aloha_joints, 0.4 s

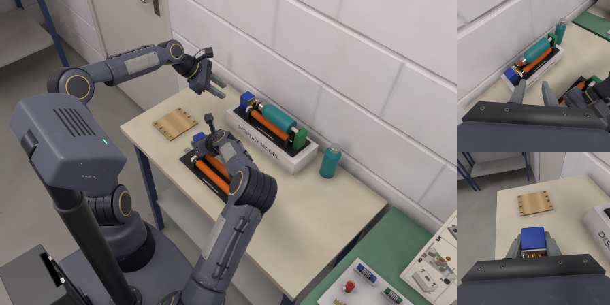R joints -31 62 17 78 20 20 112, 453 304 104, 6 76 -64, 100 -8 0, 42. L joints 44 15 36 86 6 48 113, 560 314 275, 58 -37 -72, -66 -73 -16, 34. Torso joints 504. Base. Camera -47 -468 1176, 40 49 -78, 78 -63 1
[0.773, 0.253, 0.628, 1.503, 0.098, 0.835, 1.977, 0.31, -0.540, 1.090, 0.290, 1.362, 0.350, 0.356, 1.956, 0.38, 0.504, 0.000, 0.000, 0.000]

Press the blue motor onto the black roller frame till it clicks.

[0.772, 0.257, 0.628, 1.499, 0.097, 0.837, 1.977, 0.31, -0.570, 1.224, 0.298, 1.216, 0.308, 0.478, 1.893, 0.27, 0.504, 0.000, 0.000, 0.000]
